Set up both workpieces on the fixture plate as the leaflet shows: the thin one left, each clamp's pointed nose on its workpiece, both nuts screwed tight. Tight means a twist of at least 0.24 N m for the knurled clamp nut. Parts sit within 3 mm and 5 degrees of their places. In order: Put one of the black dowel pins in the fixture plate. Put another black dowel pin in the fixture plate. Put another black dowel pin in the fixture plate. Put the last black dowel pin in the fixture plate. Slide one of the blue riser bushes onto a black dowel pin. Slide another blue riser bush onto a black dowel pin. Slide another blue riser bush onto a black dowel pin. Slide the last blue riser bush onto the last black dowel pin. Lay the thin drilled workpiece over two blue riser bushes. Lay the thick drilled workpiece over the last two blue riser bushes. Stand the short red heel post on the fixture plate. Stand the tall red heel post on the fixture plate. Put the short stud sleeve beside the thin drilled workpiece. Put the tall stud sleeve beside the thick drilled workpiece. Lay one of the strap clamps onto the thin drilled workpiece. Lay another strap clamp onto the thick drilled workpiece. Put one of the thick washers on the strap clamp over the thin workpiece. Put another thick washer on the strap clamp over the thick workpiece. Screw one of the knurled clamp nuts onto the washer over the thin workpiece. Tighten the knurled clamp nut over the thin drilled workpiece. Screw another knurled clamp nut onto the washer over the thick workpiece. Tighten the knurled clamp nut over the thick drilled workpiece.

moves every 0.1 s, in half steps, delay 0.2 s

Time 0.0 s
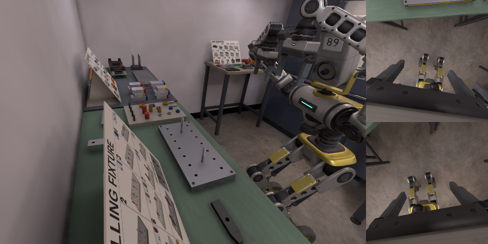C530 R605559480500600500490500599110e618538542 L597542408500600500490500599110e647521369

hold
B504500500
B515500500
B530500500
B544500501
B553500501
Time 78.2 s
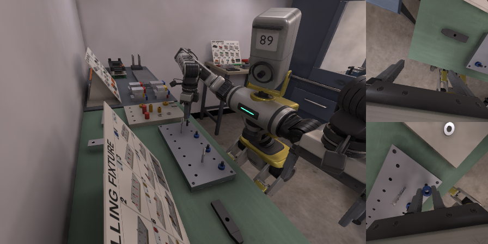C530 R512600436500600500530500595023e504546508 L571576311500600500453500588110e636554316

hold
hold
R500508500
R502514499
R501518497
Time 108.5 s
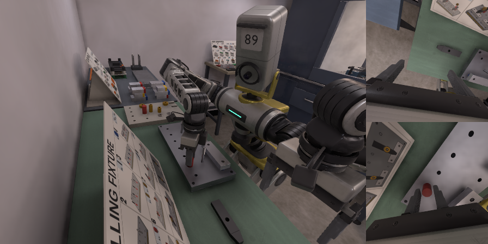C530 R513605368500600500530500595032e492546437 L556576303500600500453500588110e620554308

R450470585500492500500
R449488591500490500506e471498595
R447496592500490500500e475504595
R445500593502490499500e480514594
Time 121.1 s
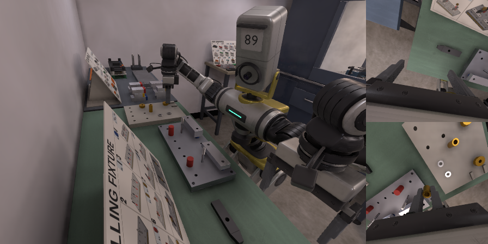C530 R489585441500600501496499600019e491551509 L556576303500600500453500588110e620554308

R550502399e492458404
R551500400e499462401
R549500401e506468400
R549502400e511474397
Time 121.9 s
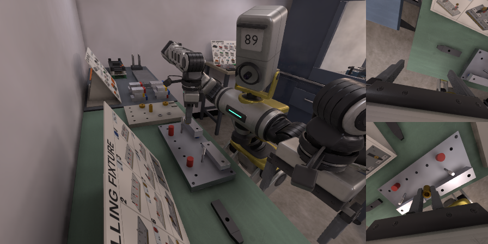C530 R512585397500600501496499600019e491534466 L556576303500600500453500588110e620554308

R539512420
R529520439
R516522462
R507518483
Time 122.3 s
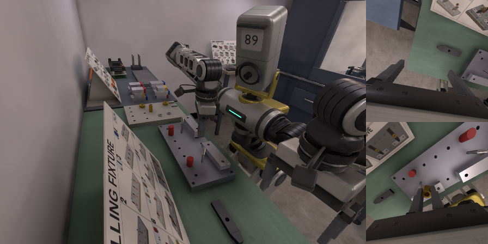C530 R522586378500600501496499600019e498533445 L556576303500600500453500588110e620554308

R502512495
hold
hold
hold
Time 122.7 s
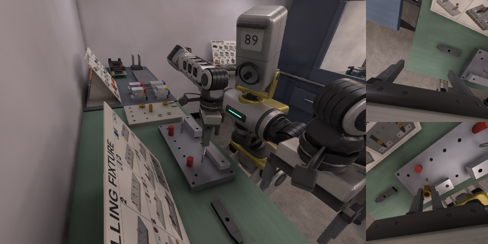C530 R524590373500600500496500600019e499535440 L556576303500600500453500588110e620554308

R500508500
R500516500
R502520499e500500500
R500522500
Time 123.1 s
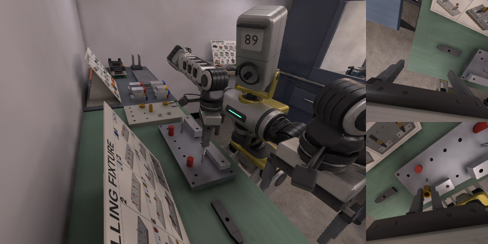C530 R524591373500600500496500600019e499535440 L556576303500600500453500588110e620554308

R500540500
R500558500
R500560500
R500550500
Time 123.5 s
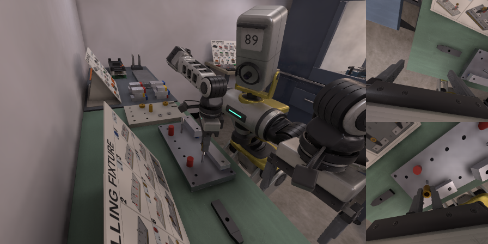C530 R525597373500600500496500600019e498537440 L556576303500600500453500588110e620554308

R500534500
R500520500
R500508500
hold
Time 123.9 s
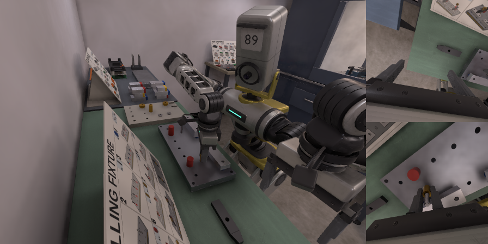C530 R525608373500600500496500600019e496541438 L556576303500600500453500588110e620554308

hold
R500502500500500500514
R500502500500500500509
hold
hold
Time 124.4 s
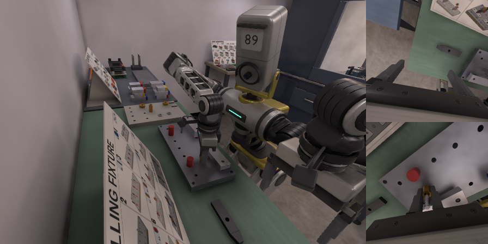C530 R525609373500600500496500600024e496541438 L556576303500600500453500588110e620554308

R500486500
R500462500
R500434500e516472512
R500412500
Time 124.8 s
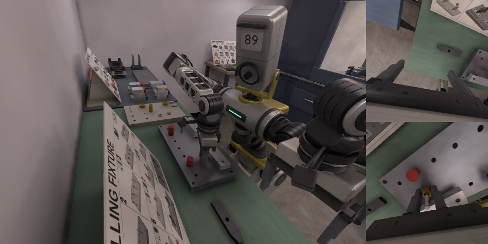C530 R525608373500600500496500600028e496541438 L556576303500600500453500588110e620554308

R492412515
R474434541
R460460565
R449482579e470494584
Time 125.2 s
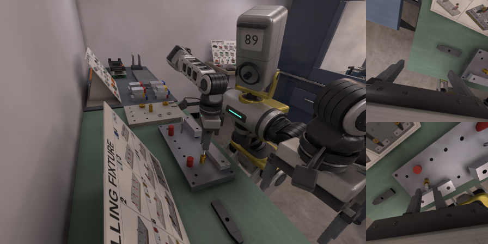C530 R524591374500600500496500600028e498535442 L556576303500600500453500588110e620554308

R446494585500500500506
R445498588
R443500589
R445500588e483520593
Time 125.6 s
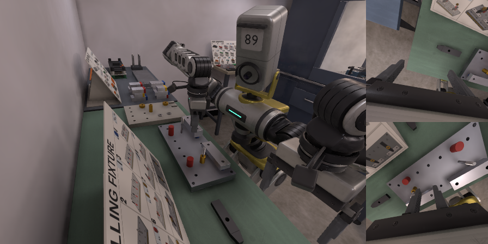C530 R514586390500600499496501600034e492534459 L556576303500600500453500588110e620554308

R445500588e492520592
R445500588
R445502588
R445502588
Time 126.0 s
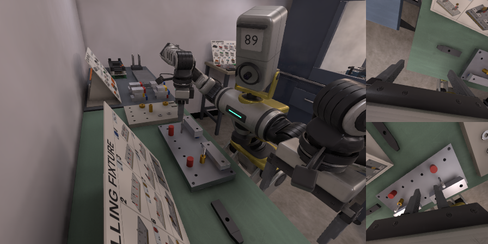C530 R501586410500600499496501600034e488538481 L556576303500600500453500588110e620554308

R445500588e511534580
R444500586
R442500587
R443500589
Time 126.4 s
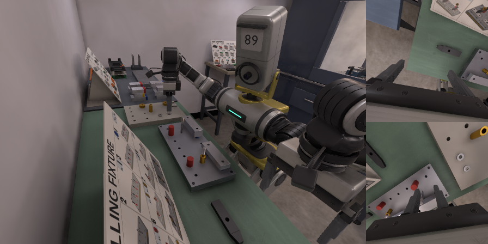C530 R489586429501600499496501600034e488547500 L556576303500600500453500588110e620554308

R443498589
R444500586e523536551
R446506585e524532546
R448516582e523532540
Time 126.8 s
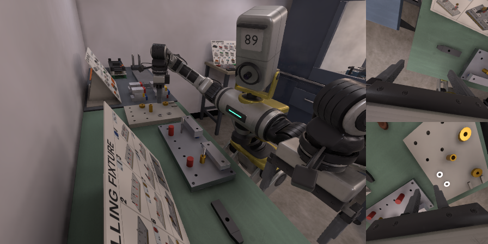C530 R477586449501600499496501600034e492557515 L556576303500600500453500588110e620554308

R456528566
R469540544
R483540523
R494530510
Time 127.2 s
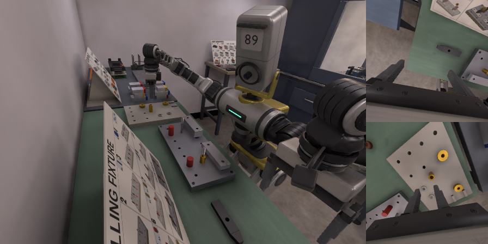C530 R466589466501600499496501600034e497564524 L556576303500600500453500588110e620554308

R499518503
hold
hold
hold
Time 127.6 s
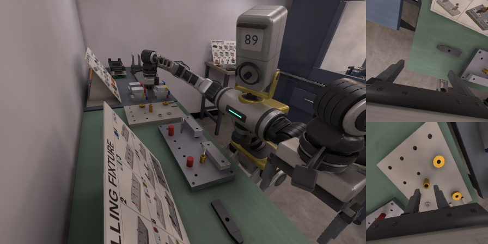C530 R464596469500600500496500600034e498568526 L556576303500600500453500588110e620554308

R499516498
R499532498501500502494
R500540500
R500538500
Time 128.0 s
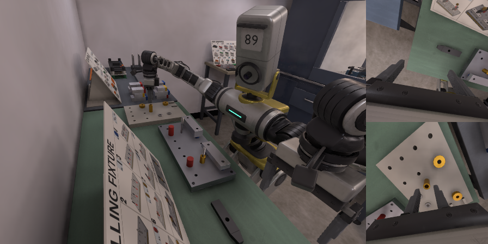C530 R464598469500600500496500600034e498568527 L556576303500600500453500588110e620554308

R500530500
R500518500
R500510500
R500506500
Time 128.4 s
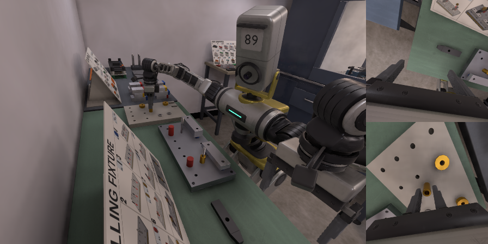C530 R463606469500600500496500600028e499571528 L556576303500600500453500588110e620554308

hold
hold
R498500501500500500479
hold
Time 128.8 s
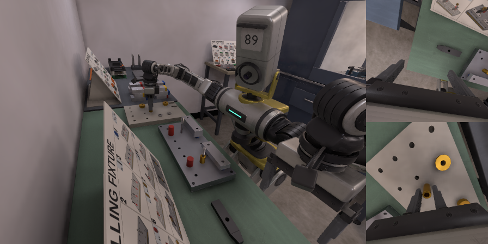C530 R464607469500600500496500600028e499572528 L556576303500600500453500588110e620554308

R500500500
hold
R500496500
R502476499
R503450496
